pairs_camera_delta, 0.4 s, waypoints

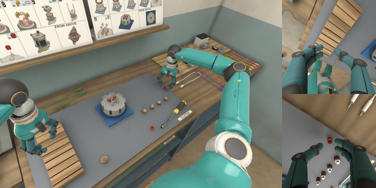R 151 -57 944, -9 68 73, 95 28 -14, 30, tips 0 -24 146, 12 22 146, -12 23 147. L -317 159 508, -9 68 72, 39 -65 66, 30, tips 0 24 145, 12 -23 147, -12 -23 147. Base. Camera 692, 9 -68 -73

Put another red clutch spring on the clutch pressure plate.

R: position x=+0 y=+11 z=+17 rotation rx=-0.3 ry=+0.5 rz=-0.1 grip=-1 thumb thumb_x=+0 thumb_y=+0 thumb_z=+0 index index_x=+0 index_y=+1 index_z=+0 middle middle_x=+0 middle_y=+0 middle_z=+0 | L: position x=+0 y=+0 z=+0 rotation rx=+0.0 ry=-0.2 rz=+0.0 grip=-1 thumb thumb_x=+0 thumb_y=+0 thumb_z=+0 index index_x=+0 index_y=+1 index_z=+0
